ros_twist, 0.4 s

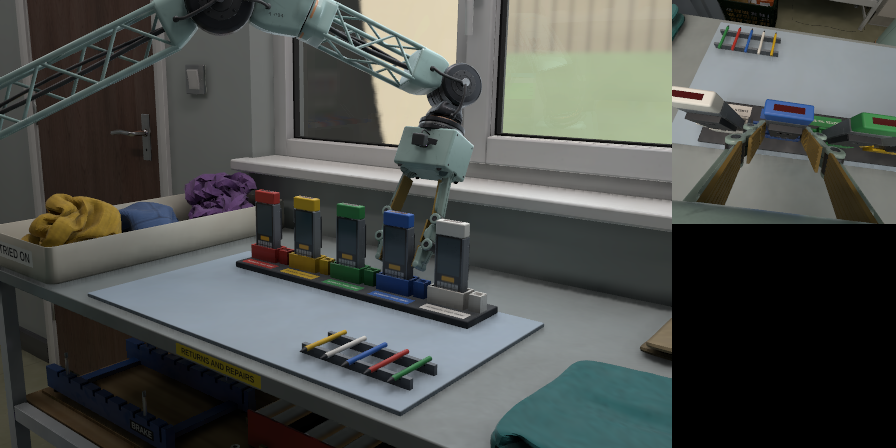R 653 -658 91, -47 0 -88, 0 100 0, 71. Base. Camera -414 -1410 439, 74 64 -22, 65 -76 0

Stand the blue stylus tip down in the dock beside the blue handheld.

twist: {linear: {x: -0.032, y: 0.000, z: 0.065}, angular: {x: 0.00, y: 0.00, z: 0.00}}
gripper: {position: 0.071}
cmd_vel: {linear: {x: 0.000, y: 0.000}, angular: {z: 0.000}}
